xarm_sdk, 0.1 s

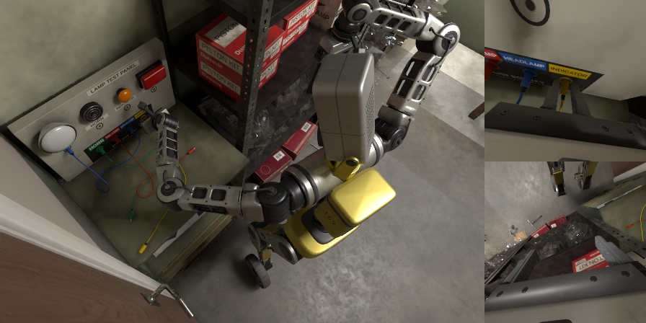R 301 -145 419, 2 2 -100, 0 100 2, 110. L 663 374 65, 74 20 -65, 26 -97 -1, 23. Base. Camera -114 488 1094, 36 -30 -89, -54 -84 7
right.set_servo_cartesian([300.9, -144.5, 418.6, 178.6, 1.2, -179.9])
right.set_gripper_position(850)
left.set_servo_cartesian([662.7, 374.5, 65.5, -179.5, -49.8, 14.4])
left.set_gripper_position(178)
base.move(0.0, 0.0, 0.0)

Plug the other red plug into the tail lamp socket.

right.set_servo_cartesian([300.8, -144.5, 418.7, 178.6, 1.2, -180.0])
left.set_servo_cartesian([646.9, 369.5, 80.7, -179.8, -49.7, 13.6])
base.move(-0.1, 0.0, 0.0)
